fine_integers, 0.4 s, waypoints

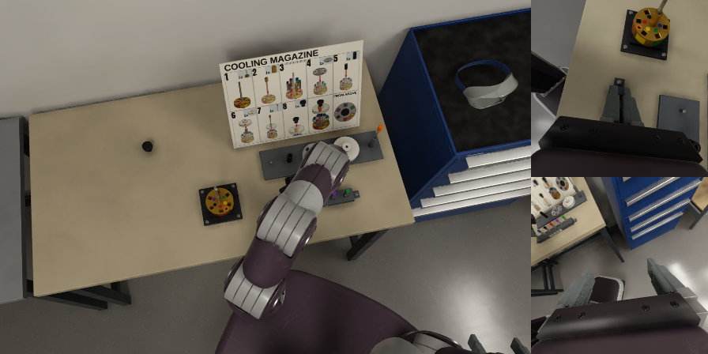R 181 -364 249, 61 30 -73, 33 -94 -10, 94. L 344 244 61, -34 47 -81, 82 58 -1, 9. Base. Camera -31 126 1396, 31 13 -94, 40 -92 0
18064,-36359,24876,-27054,-4119,-10295,9400,34364,24376,6078,-11828,-22696,-3696,879,0,0,0

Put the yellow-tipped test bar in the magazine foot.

18057,-36370,24873,-27058,-4125,-10308,9400,34372,24467,7377,-11875,-22665,-3722,6,1,-3,-1
